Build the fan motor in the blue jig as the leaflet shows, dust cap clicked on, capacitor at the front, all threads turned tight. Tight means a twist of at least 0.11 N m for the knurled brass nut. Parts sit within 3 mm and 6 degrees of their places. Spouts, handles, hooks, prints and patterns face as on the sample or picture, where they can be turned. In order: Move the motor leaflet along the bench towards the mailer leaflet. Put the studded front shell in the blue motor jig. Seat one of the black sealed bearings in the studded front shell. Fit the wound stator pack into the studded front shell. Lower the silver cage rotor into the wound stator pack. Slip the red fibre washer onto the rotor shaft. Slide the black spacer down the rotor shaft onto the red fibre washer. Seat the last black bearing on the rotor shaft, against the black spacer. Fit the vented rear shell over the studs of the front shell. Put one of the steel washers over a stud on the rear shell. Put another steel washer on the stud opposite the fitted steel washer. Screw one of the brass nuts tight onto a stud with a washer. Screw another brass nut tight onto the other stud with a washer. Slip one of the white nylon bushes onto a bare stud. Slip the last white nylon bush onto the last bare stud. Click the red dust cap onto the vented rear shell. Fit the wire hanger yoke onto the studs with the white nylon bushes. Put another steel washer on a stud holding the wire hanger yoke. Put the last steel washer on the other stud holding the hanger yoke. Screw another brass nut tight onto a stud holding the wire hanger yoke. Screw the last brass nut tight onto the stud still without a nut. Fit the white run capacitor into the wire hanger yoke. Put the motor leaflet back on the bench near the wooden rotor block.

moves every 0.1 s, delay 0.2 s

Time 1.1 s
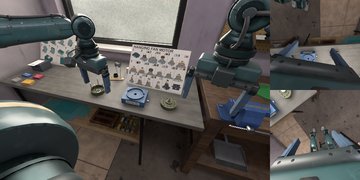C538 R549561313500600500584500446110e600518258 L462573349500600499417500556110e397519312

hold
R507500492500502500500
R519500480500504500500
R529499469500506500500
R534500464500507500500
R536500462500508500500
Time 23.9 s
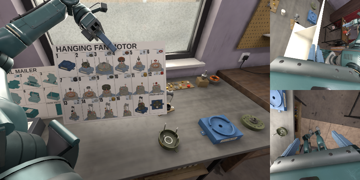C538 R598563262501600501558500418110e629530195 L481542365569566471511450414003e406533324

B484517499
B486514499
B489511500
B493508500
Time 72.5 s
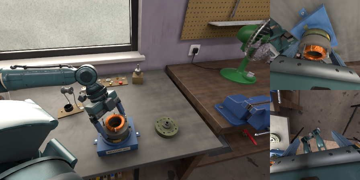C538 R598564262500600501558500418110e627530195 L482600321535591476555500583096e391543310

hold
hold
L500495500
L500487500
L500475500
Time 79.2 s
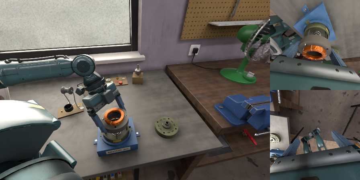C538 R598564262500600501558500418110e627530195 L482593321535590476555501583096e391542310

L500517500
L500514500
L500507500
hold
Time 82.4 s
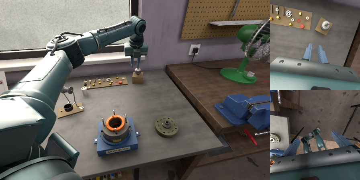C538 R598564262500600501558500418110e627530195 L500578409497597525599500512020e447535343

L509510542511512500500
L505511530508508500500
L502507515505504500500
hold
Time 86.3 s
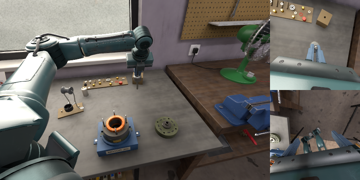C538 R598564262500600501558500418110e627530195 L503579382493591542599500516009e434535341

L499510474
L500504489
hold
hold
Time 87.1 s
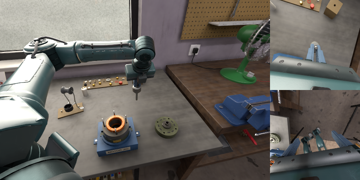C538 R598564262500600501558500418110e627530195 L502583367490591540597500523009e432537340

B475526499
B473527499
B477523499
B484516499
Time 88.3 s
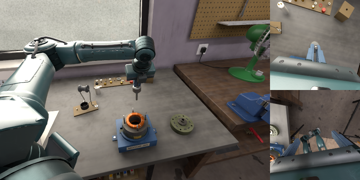C538 R598564262500600501558500418110e627530195 L502583367490591541597500523009e433537340

L516482470500496500500
L521475460501494500500e526483505
L518475457500494500500e526469501
L510474456500493500500e520459496
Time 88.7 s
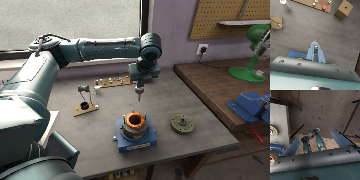C538 R598564262500600501558500418110e627530195 L506579359489591540596500527009e436535341

L501474455500493500500e513455491
L490478455500493500500e503455486
L481485456500493500500e495458483
L477499463499493500500e491471486
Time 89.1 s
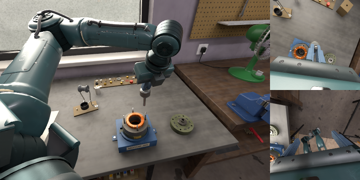C538 R598564262500600501558500418110e627530195 L509568341485591539593500536009e445521340

L478512471499495501500e493488494
L485523482499497501500e498503501
L493526491e503509504
L498518497e503507504
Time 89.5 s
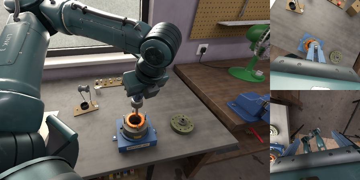C538 R598564262500600501558500418110e627530195 L500570327481591538590501543009e443508335

Le501502502
hold
hold
L500507500
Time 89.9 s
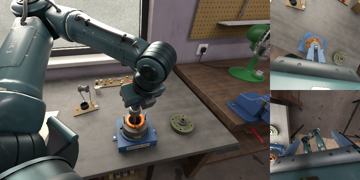C538 R598564262500600501558500418110e627530195 L499576325481591537590501544009e443511336

L501514500
L501515500
L501510500
L500507500
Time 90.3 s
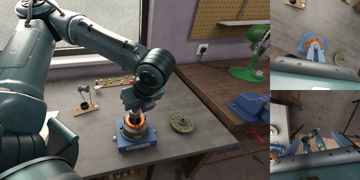C538 R598564262500600501558500418110e627530195 L499580326481591537590501544009e444512337

L500506500
L500506500
L500505499
hold
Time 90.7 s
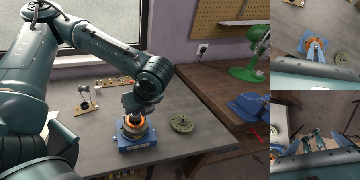C538 R598564262500600501558500418110e627530195 L500583326481591537590501544009e445514338

L500503500
hold
hold
L499511500
L499519500
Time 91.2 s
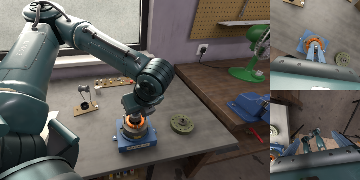C538 R598564262500600501558500418110e627530195 L500584326480591538590501544009e446515338

L500523500
L500524501
L499522501e503508503
L499519501
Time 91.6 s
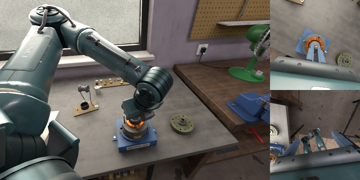C538 R598564262500600501558500418110e627530195 L500589326480590538590501544009e447517340

L499517502
L499516502
L498515503
L498516503
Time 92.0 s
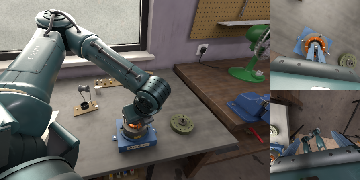C538 R598564262500600501558500418110e627530195 L500594326480591538590501544009e449519341

L498517503
hold
hold
L499509501
L500502500498500499510
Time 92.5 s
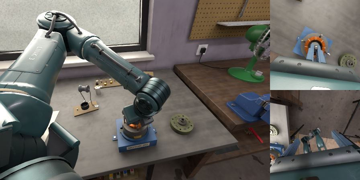C537 R598564262500600501558501418110e627530196 L500595327480590539590500544009e449520341

L500501500498500499507
hold
L499500499500500500500
L500499500
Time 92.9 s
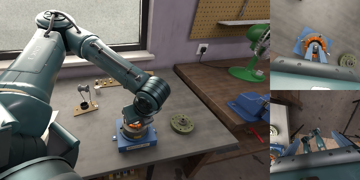C538 R598564262500600501558500418110e627530195 L500594326481591538590500544019e448520340

L500494500
L500487500
L500479500
L500473500
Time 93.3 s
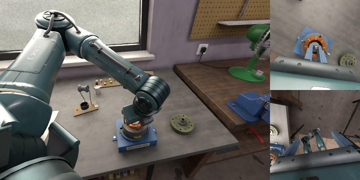C538 R598564262500600501558500418110e627530195 L499594326481591538590500544016e448519340

L500468500
L500467500e492482492
L500478500
L500492500
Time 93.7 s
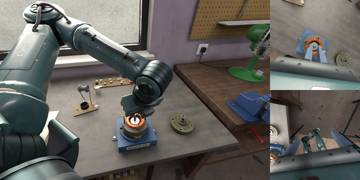C538 R598564262500600501558500418110e627530195 L499583326481591538590500544016e445515338

hold
hold
hold
B501499499
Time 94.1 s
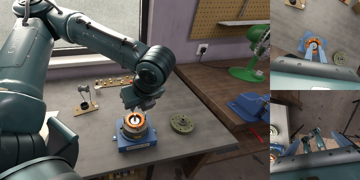C538 R598564262500600501558500418110e627530195 L499578326481591538590500544016e444512337

B506495494
B515487485
B524478476
B531472469
B532470468
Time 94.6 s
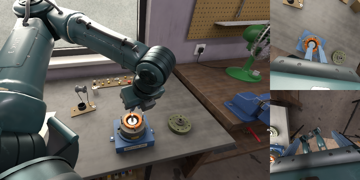C538 R599564262501600501557500418110e628530195 L500578326481591538590500544016e445512337

B529473470
B523479477
B513489486
B507494493
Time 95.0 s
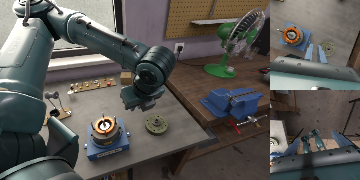C538 R598564262500600501558500418110e627530195 L499578326481591538590501544016e443512337

B512492488
B525483478
B536475468
B540471464
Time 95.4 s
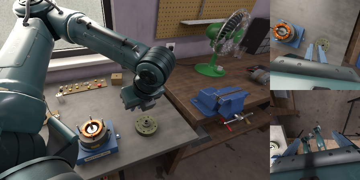C537 R599564262501600501558500418110e628530195 L500578326481591538590500544016e445512337

B536475468
B526482477
B512491489
hold
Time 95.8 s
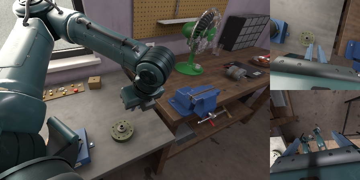C538 R598565262500600501558500418110e627530195 L499578326481591538590501544016e443512337

hold
hold
hold
L501500500
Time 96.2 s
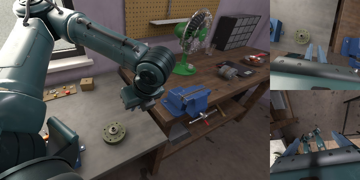C538 R598564262500600501558500418110e627530195 L499578326481591538590500544016e444512337

hold
hold
hold
L491503516499495499515
L482506532497491499500
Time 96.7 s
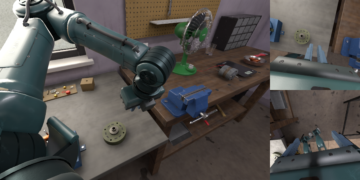C538 R598564262500600501558500418110e627530195 L499578326481591538590500544016e444512337

L475509543496488498500
L473510546496486497500
L471510546497486497500
L470510546497486497500e470515491
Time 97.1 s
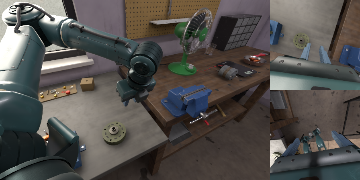C538 R598564262500600501558500418110e627530195 L494580336479592532584501554031e433517336

L468510544497485497500
L466510543497485497500
L464510541497485497500
L462511539497485496500
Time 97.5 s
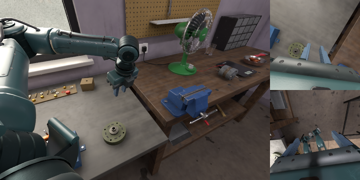C538 R598564262500600501558500418110e627530195 L481584355478595522571500570031e419524333

L460510537498484496500
L458510534498484496500e485508491
L457510532498485496500
L455510529499485495500
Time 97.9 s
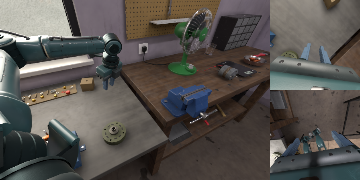C538 R598564262500600501558500418110e627530195 L465588372479597513554501584031e411531329

L453511526499485495500
L452511524499484495500
L451511522499484496500
L450510521499485496500
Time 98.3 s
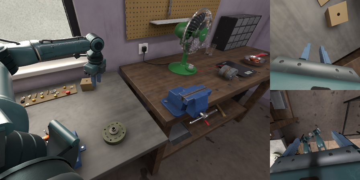C538 R598564262500600501558500418110e627530195 L446593384484599506534500594031e405535325

L449510518499485495500
L448510516500485495500
L447512512500485496500
L448513508501486496500e499501499
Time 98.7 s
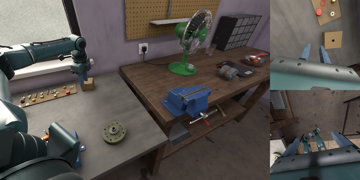C538 R598564262500600501558500418110e627530195 L426597393490600500512501599031e403537323

L447515506501486496500
L449516504501488496500
L458520502501490497500
L469520502501492498500
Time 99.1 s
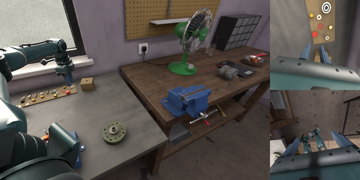C538 R598564262500600501558500418110e627530195 L403603397497600499490500600031e402538323

L483513502
hold
L500500500
hold
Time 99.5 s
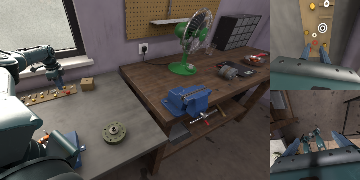C538 R598564262500600501558500418110e627530195 L389610398501600500479500598031e405541326

L500502500
L500509499500499500500
L500516499
L499518499
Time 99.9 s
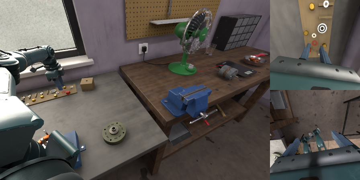C538 R598564262500600501558500418110e627530195 L389610398500600500479500598031e405541326

L500515500
L500510500
hold
L500501500
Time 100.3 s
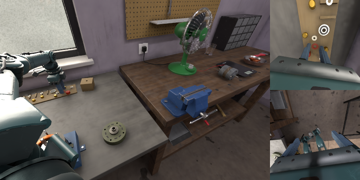C538 R598564262500600501558500418110e627530195 L389617397500600500478500598031e406544326

hold
L500501500500500500488
hold
hold
hold
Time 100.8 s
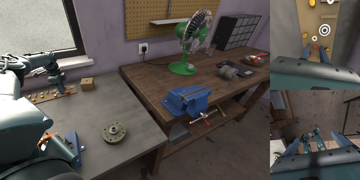C538 R598564262500600501558500418110e627530195 L389618397501600500478500598025e407544327

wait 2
L504487497
L510473493
L521470484
L532477476499500499500
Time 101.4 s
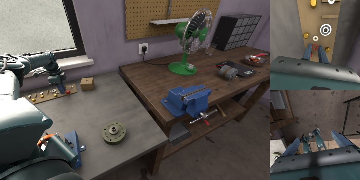C538 R598564262500600501558500418110e627530195 L390616397500600500478500598023e405543325

L539483471
L542486470499501500500
L544487468
L543488469
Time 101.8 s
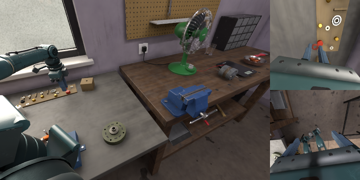C538 R598564262500600501558500418110e627530195 L402606388501600500478500598023e394543314

L543489468
L544489468e496507490
L544489468
L544488469
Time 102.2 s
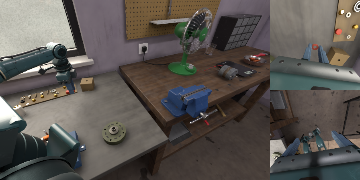C538 R598564262500600501558500418110e627530195 L420600375500600500479500598023e389545307

L544489468
L543490469
L538496472
L531502477
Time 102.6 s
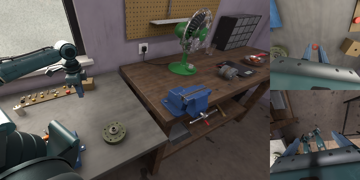C538 R598564262500600501558500418110e627530195 L438595362500600500479500598023e388546306

L519504486
hold
hold
hold
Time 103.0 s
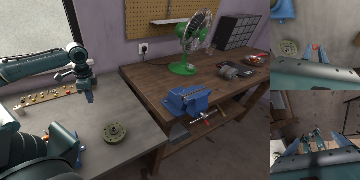C538 R598564262500600501558500418110e627530195 L450594353500600500479500598023e390544308

hold
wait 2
L499500500
hold
hold
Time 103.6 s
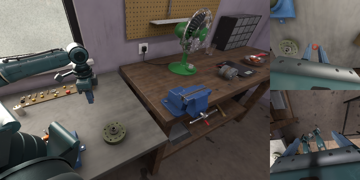C538 R598564262500600501558500418110e627530195 L450595353500600499479501598023e390544308

hold
B497502503
B487508513
B474516527
B465522537
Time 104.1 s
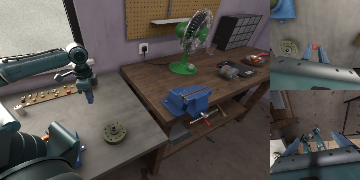C538 R598564262500600501558500418110e627530194 L450595353500600499479501598023e390544309

B463524540
B469519533
B482511519
B492506509
